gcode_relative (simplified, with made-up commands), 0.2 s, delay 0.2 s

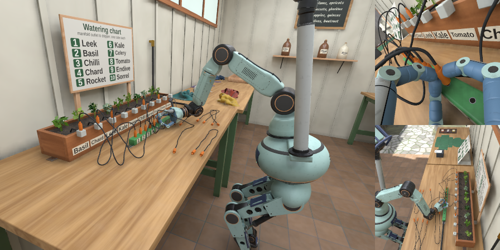R 569 157 51, 57 81 -13, 34 -38 -86, 7, tips 0 -8 133, 17 6 133, -8 1 131. Base. Camera 59 1074 418, 32 -88 -35, -93 -36 6

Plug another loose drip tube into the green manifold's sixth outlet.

G91 G1 X-0.1 Y0.3 Z-4.5 A0.0 B0.0 C0.0 S0.0
